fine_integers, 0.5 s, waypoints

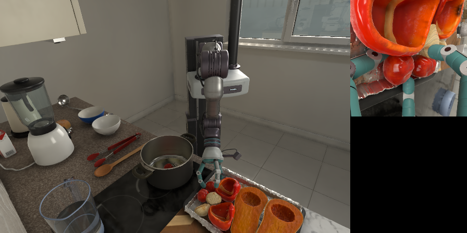R 507 -84 47, 78 -15 -61, 30 -76 57, 48, tips 0 -30 123, 27 15 123, -27 15 123. Camera 973 -212 591, -87 3 -49, 7 100 -7
50720,-8388,4735,23785,7596,10757,4789,0,-3046,12305,2656,1534,12273,-2667,1540,12289

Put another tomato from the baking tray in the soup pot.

50797,-8409,4708,23776,7583,10744,3769,0,-2244,12270,1963,1138,12273,-1971,1142,12289
